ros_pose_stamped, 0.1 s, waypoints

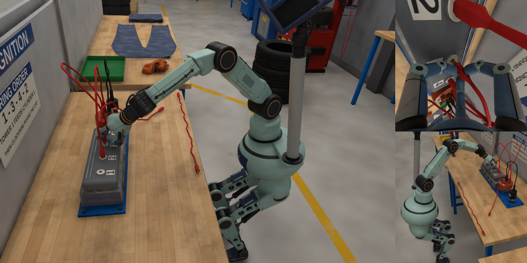R 675 152 153, 62 -30 -73, 66 -31 69, 17, tips 0 -17 131, 15 7 132, -14 6 132. Base. Camera 514 1176 834, -17 -82 -54, -98 16 6
pose: {position: {x: 0.6746, y: 0.1520, z: 0.1534}, orientation: {x: 0.784, y: 0.498, z: 0.196, w: 0.314}}
gripper: {position: 0.0166}
thumb: {thumb_x: 0.0000, thumb_y: -0.0173, thumb_z: 0.1311}
index: {index_x: 0.0146, index_y: 0.0065, index_z: 0.1317}
middle: {middle_x: -0.0143, middle_y: 0.0064, middle_z: 0.1317}
base: {forward: 0.0000, left: 0.0000, turn_left: 0.000}

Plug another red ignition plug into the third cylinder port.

pose: {position: {x: 0.6745, y: 0.1524, z: 0.1523}, orientation: {x: 0.785, y: 0.499, z: 0.197, w: 0.311}}
gripper: {position: 0.0017}
thumb: {thumb_x: 0.0000, thumb_y: -0.0174, thumb_z: 0.1311}
index: {index_x: 0.0015, index_y: 0.0040, index_z: 0.1229}
middle: {middle_x: -0.0008, middle_y: 0.0048, middle_z: 0.1228}
base: {forward: -0.0005, left: 0.0003, turn_left: 0.000}
